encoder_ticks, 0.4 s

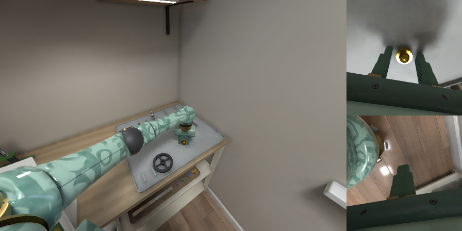R joints -8 14 -26 44 -1 -20 -2, 151 -290 466, 19 -5 -98, 66 -73 17, 0. L joints 65 8 -58 47 84 -106 -102, 588 125 859, 0 0 -100, 22 -98 0, 42. Torso joints 364. Base. Head 20 38. Camera 138 29 1414, 74 27 -61, 34 -94 0
1959,2203,1752,2549,2032,1819,2020,0,2790,2135,1389,2588,3001,842,888,42,364,0,0,2048,2275,2479

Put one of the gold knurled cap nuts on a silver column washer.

1959,2203,1752,2549,2032,1819,2020,0,2789,2135,1389,2589,3002,841,888,36,364,0,0,2048,2275,2480
